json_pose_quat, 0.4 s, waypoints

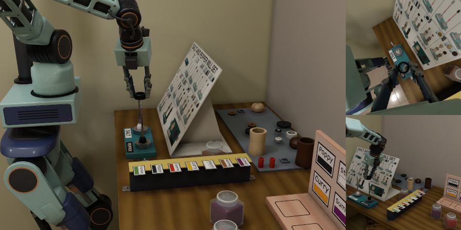R 299 -77 213, 11 42 -90, 97 -25 0, 35. Base. Camera 235 -1287 599, 13 92 -36, 99 -14 -1
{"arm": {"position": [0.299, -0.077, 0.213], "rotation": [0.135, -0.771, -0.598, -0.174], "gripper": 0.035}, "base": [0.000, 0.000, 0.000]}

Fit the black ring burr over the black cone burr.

{"arm": {"position": [0.301, -0.083, 0.130], "rotation": [0.134, -0.771, -0.597, -0.179], "gripper": 0.030}}
